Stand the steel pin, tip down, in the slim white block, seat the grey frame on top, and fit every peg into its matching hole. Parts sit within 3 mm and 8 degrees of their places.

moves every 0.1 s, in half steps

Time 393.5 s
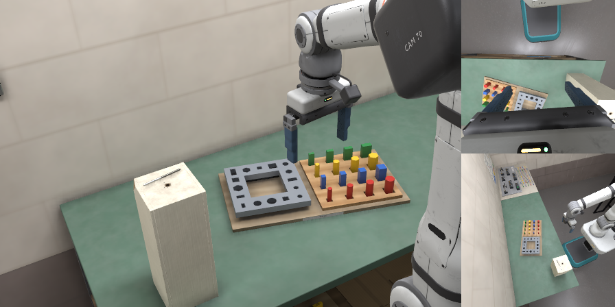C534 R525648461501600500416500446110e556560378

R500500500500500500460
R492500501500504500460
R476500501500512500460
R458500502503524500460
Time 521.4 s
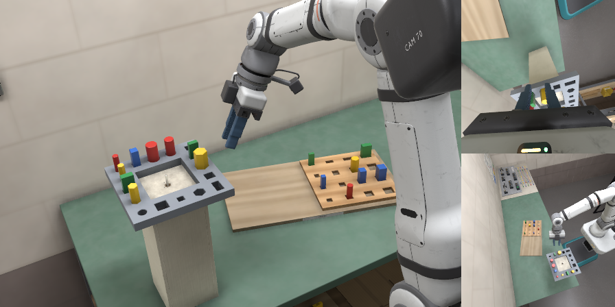C534 R485655479463592488518494402027e543566407

R591568566501518486500
R588574563501518486500
R586576562501518483500
R586576562501518483500
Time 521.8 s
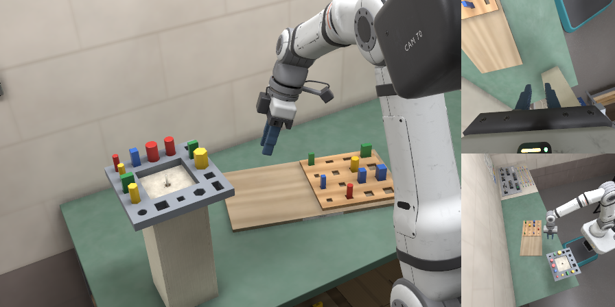C534 R504670493472596492504493400027e544570417

R589576562501518486500
R589576562501518486500
R589576562503518484500
R586576562503518484500
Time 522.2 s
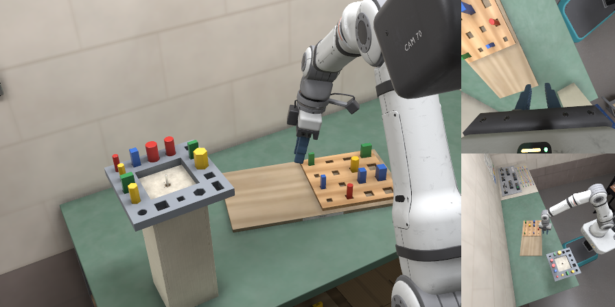C534 R523686507481598496490494401027e548577430

R586576562503518484500
R587576561501518486500
R587574561501518486500
R587574561503518484500
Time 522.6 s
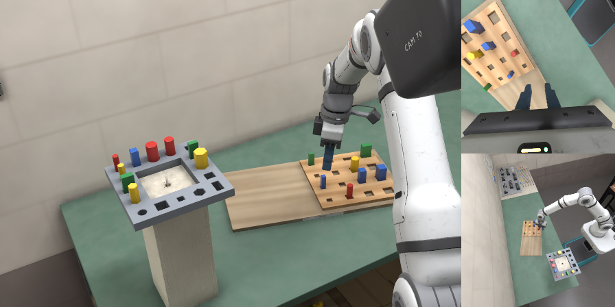C534 R541702520491600499476496403027e552588444

R585574561503518484500
R574576552501516486500
R555576537500512490500
R532566524502506494500
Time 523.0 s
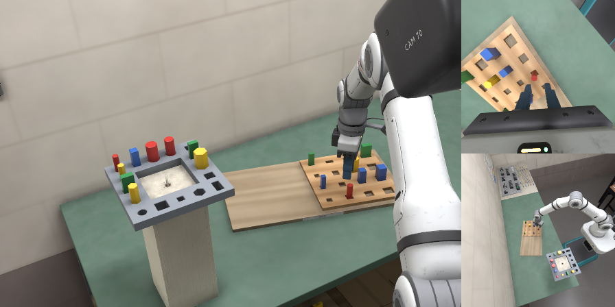C534 R555718530499600499466499406027e557601456

R514552511
R503532503501500498500
R500514500
hold
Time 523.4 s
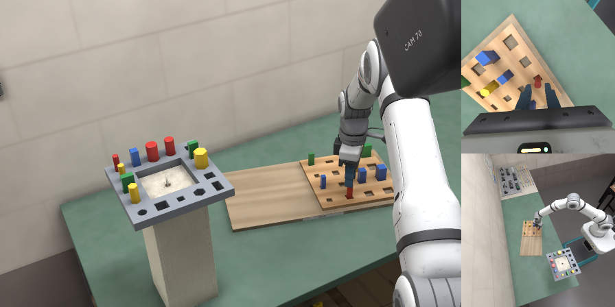C534 R556724531500600500465500406027e558606459

hold
R500512500
R500526500
R500532500
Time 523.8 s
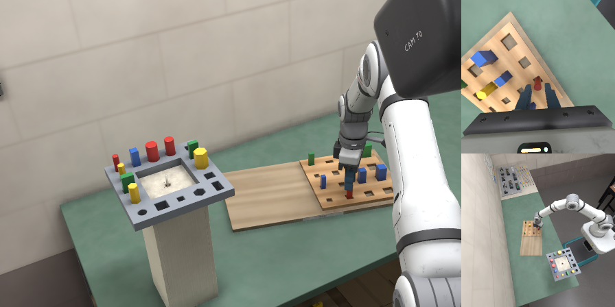C534 R556728531500600500466500406027e558608460

R502530501
R502518501
hold
hold
hold
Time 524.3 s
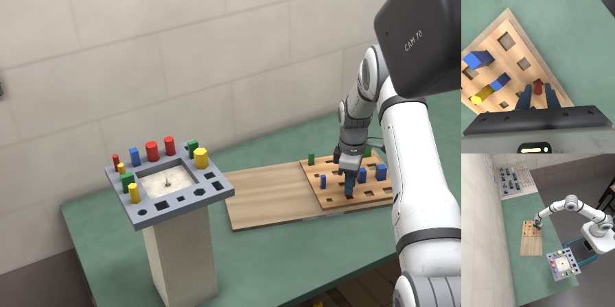C534 R557731531500600500465500406027e558611461

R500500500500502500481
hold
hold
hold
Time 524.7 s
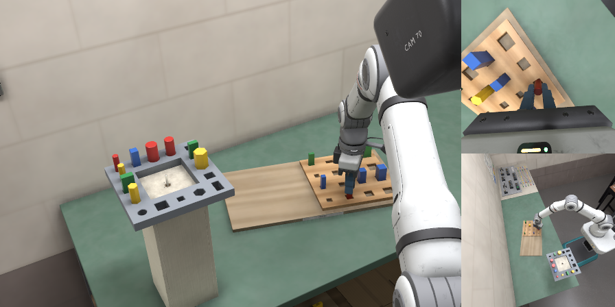C534 R557731531500600500465500406015e558611461

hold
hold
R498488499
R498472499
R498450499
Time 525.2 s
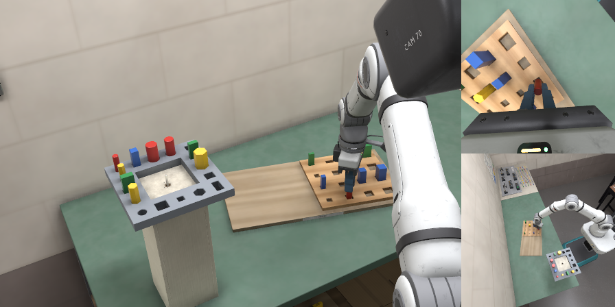C534 R556728531500600500465500406015e558609460

R495432496
R481420482
R458412463500502500500
R436410448500504500500
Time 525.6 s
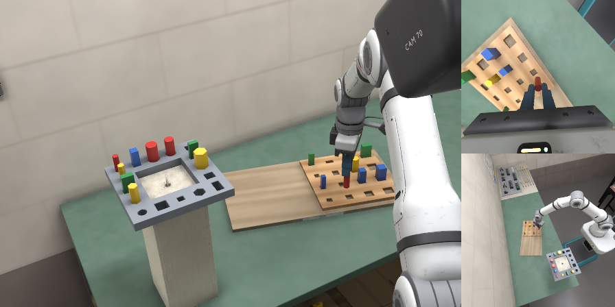C534 R552712527500600501464501407014e555597452

R425416439499504502500
R422420437497504500500
R421420436497506500500
R421420436
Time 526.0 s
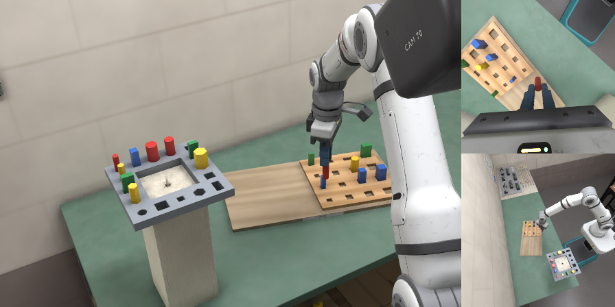C534 R535694514500600500461500408014e548583437

R421420436499504502500
R421420436499506502500
R419420434498506499500
R419420434498506499500
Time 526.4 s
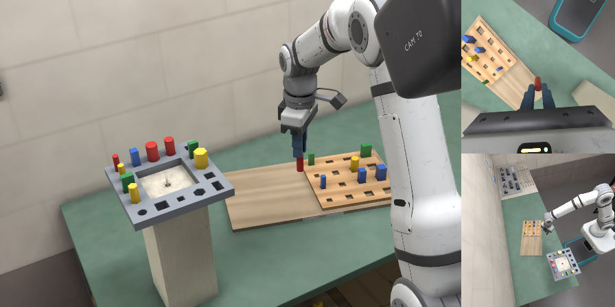C534 R519676499501600500457501410014e543573422

R421420436
R421420436499504502500
R421420436499506502500
R418420436
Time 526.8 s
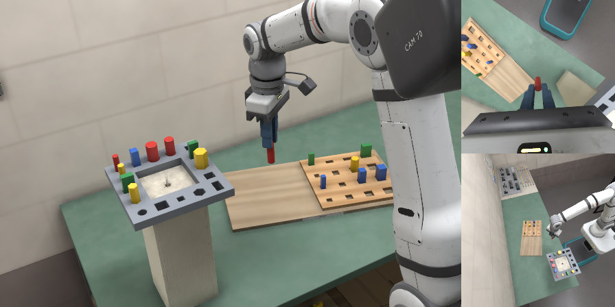C534 R502659485501600500454501411014e541567408

R418422436497504500500
R416428432497506500500
R412438428499506502500
R407454424500504500500
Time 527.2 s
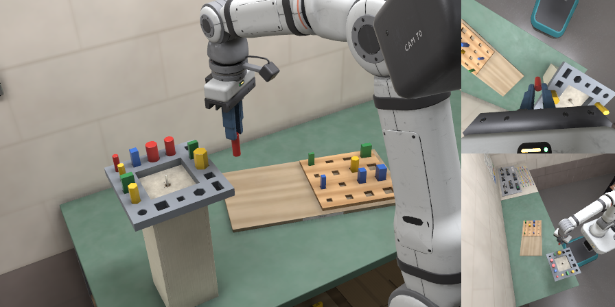C534 R484644470501600500451500413014e539564398

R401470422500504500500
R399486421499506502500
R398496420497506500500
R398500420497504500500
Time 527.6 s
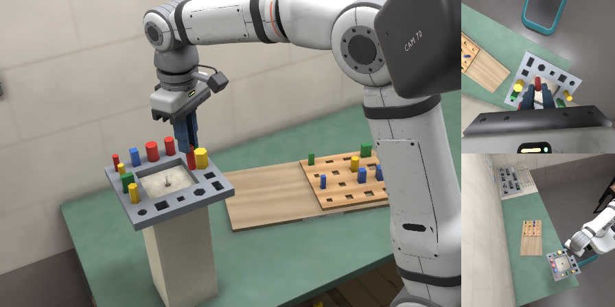C534 R463639452501600500447501415014e533565395

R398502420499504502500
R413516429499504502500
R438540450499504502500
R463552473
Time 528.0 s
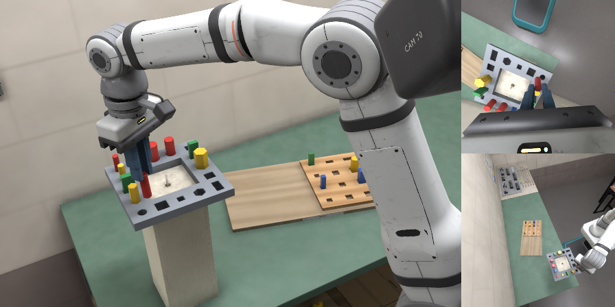C534 R445643437501600500445500417014e524567393

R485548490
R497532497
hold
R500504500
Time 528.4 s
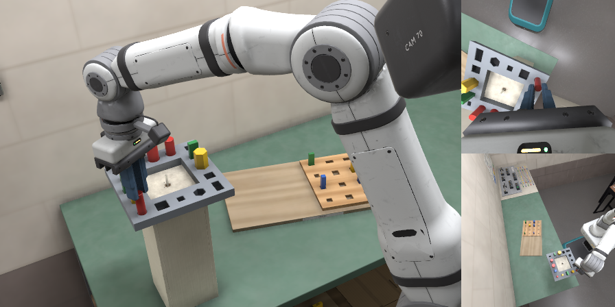C534 R443651436501600499444500417014e522568394

hold
hold
R502508501
R500518503
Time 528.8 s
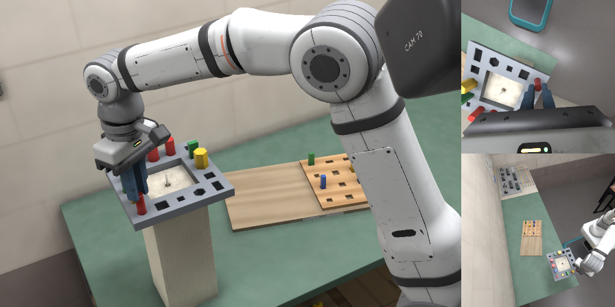C534 R443652436501600499444500417014e522568394

R500522503
R502520501
R501522498
R500528500501500498500
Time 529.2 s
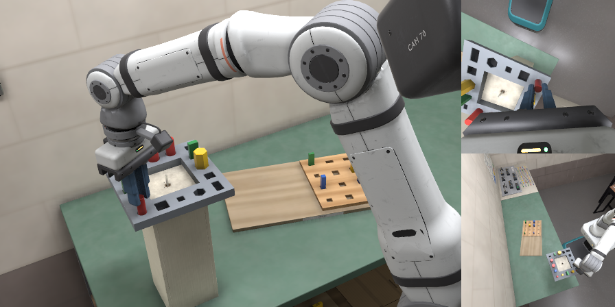C534 R443654436500600500444500417015e521569394

hold
hold
hold
R500502500
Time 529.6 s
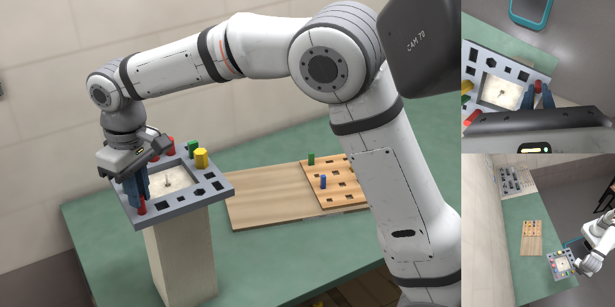C534 R443655436500600500444500417014e521569394

R500490500
R500478500
R501472498
R501482498
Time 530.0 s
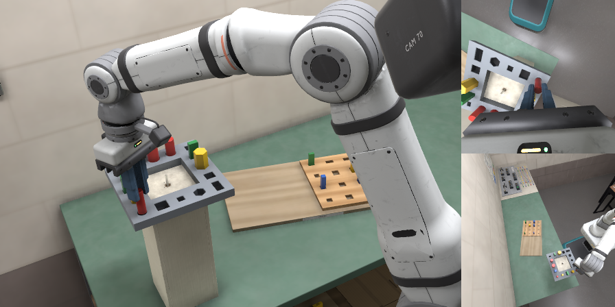C534 R443651436501600500444500417014e522569394

R500494500
hold
hold
R500498500500500503500
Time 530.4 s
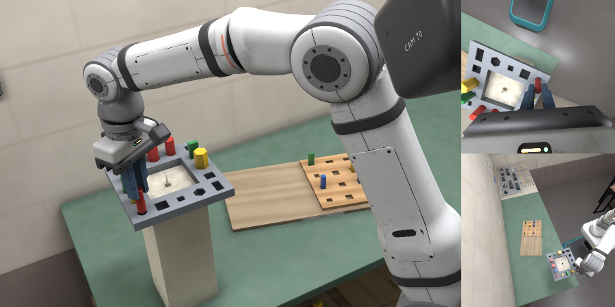C534 R443651436501600500444500417014e522568394

R499498502503500505500
R500502500503500505500
R500506500502500504500
R500510500
